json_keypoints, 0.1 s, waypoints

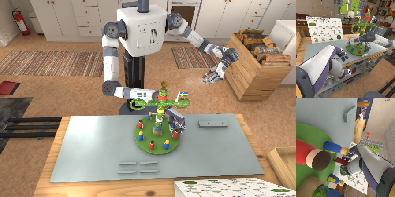R 682 -93 83, 69 -38 -62, 43 90 -8, 19, tips 15 29 124, 24 63 126, 6 62 125, -11 42 57, -22 41 51. L 493 229 215, -30 -65 -70, -84 53 -13, 36, tips 15 -21 125, 24 -73 125, 6 -72 125, -10 -40 66, -22 -39 59. Base. Camera 1055 -495 891, -60 34 -72, 45 89 4
{"right": {"points": [598.8, -47.5, 157.1, 673.5, -110.5, 84.8, 689.9, -75.6, 81.8], "thumb": [15.4, 28.9, 124.4], "index": [23.7, 63.3, 125.9], "middle": [6.2, 61.8, 125.3], "ring": [-10.5, 42.4, 56.6], "little": [-21.9, 41.5, 51.4]}, "left": {"points": [529.2, 306.8, 298.5, 469.4, 243.5, 211.3, 516.4, 214.1, 218.4], "thumb": [15.0, -21.5, 124.7], "index": [23.9, -72.6, 125.3], "middle": [6.4, -72.2, 125.1], "ring": [-9.9, -40.1, 65.9], "little": [-21.6, -39.0, 59.1]}, "base": [0.0, 0.0, 0.000]}

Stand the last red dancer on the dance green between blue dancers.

{"right": {"points": [599.7, -48.8, 156.8, 676.6, -103.9, 82.0, 686.9, -82.3, 80.5], "thumb": [16.2, 38.7, 122.1], "index": [22.8, 57.4, 124.1], "middle": [5.9, 57.4, 123.8], "ring": [-9.8, 41.9, 56.2], "little": [-21.4, 41.3, 52.2]}, "left": {"points": [529.0, 306.6, 298.8, 469.6, 243.1, 211.6, 515.9, 214.1, 218.6], "thumb": [15.7, -21.1, 124.6], "middle": [6.4, -71.7, 125.4], "ring": [-9.9, -40.1, 65.8], "little": [-21.4, -39.0, 58.7]}, "base": [0.1, 0.2, 0.000]}
